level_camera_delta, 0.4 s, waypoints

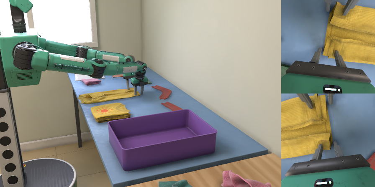R -27 721 1994, -8 98 16, 92 1 39, 38. L -78 721 2116, 7 98 -17, -92 -1 -40, 46. Base. Camera 740, -1 34 94, 100 2 0

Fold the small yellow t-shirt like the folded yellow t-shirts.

R500505500 L500505499 B500500500
